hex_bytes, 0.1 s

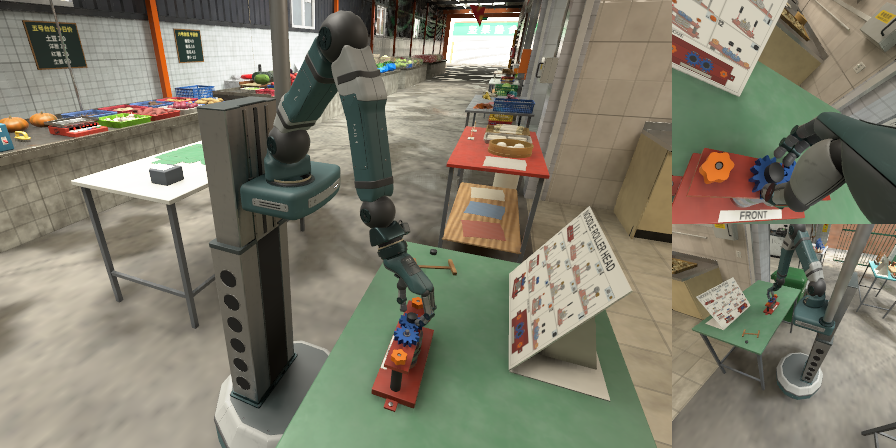R 173 529 645, 0 100 1, 61 1 -79, 34, tips 15 22 124, 24 71 125, 6 72 125. Base. Camera 652, 0 44 90, 100 -1 0

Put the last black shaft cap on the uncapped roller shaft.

8757BE7C58038037C5AA2800800800800800800800800800800800800
